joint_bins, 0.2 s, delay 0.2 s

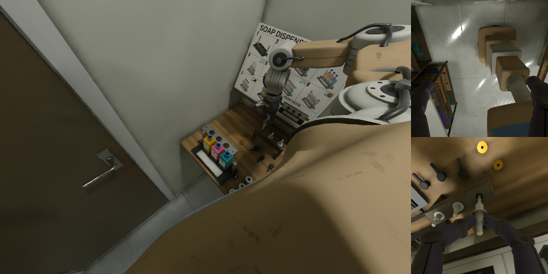R joints 76 82 -96 96 -78 -13 136, 245 -582 1046, -9 -18 -98, 86 -50 1, 7, tips 0 -12 146, 0 11 147. L joints 144 20 -122 95 -84 57 -120, 331 229 1367, -18 0 -98, 0 -100 0, 126, tips 0 75 146, 0 -74 147. Torso joints 724. Base. Head -40 55. Camera 70 -49 1583, 44 -37 -82, -64 -77 0

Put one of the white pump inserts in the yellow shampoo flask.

202 126 57 136 126 138 137 0 128 128 128 128 128 128 128 128 128 128 128 128 128 255 128 128 128 128 128 128 128 128 128 128 128 128
